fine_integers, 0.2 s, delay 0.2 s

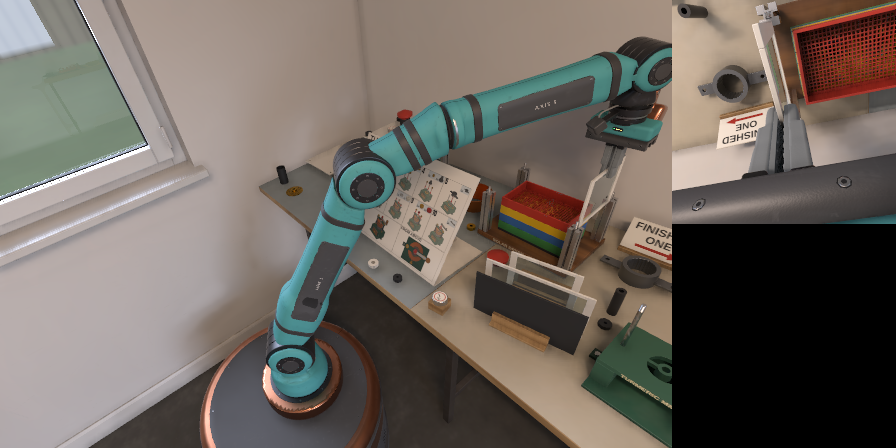R 790 -359 266, 0 0 -100, -9 100 0, 3. Base. Camera -32 -697 754, 33 73 -60, 85 -51 -15
79033,-35865,26563,-1454,31344,35,304,0,0,0

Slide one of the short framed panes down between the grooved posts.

79054,-35881,25137,-1454,31340,33,343,-9,-22,1
